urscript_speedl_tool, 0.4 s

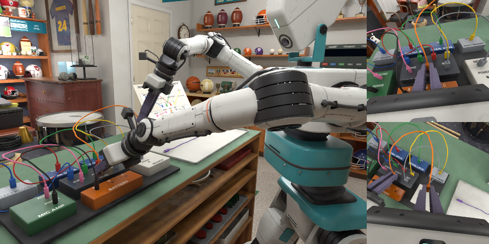R -141 189 823, -45 89 13, 28 0 96, 10. L -241 306 682, -66 57 49, 59 0 81, 10. Base. Camera 380, 0 23 97, 100 -1 0

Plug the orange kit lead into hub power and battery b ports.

speedl(in_tool([0.000, 0.000, 0.000, 0.00, 0.00, 0.00]), a=5) # right
rq_move(254) # right
speedl(in_tool([-0.007, 0.001, 0.003, -0.01, -0.01, 0.00]), a=5) # left
rq_move(254) # left
set_base([0.000, 0.000, 0.000])
